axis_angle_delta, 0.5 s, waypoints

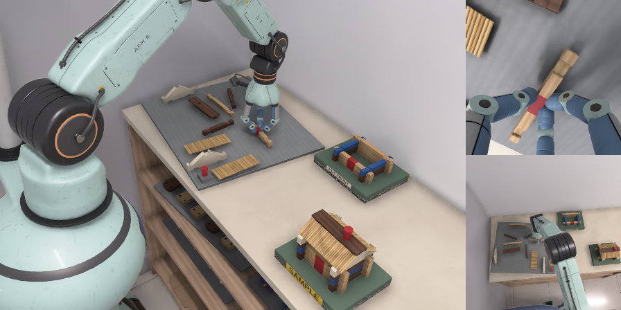R 533 145 39, -7 0 -100, 99 -10 -7, 8, tips 0 -16 146, 6 8 144, -7 8 143. Base. Camera -150 -731 828, 44 65 -63, 83 -56 0

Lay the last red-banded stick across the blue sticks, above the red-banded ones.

position: 3.8 -9.3 4.3; rotation: 0.22 0.15 0.96 1.8; gripper: 0.0; thumb: 0.0 1.2 -0.6; index: -0.6 -0.8 -0.5; middle: 0.6 -0.7 -0.4
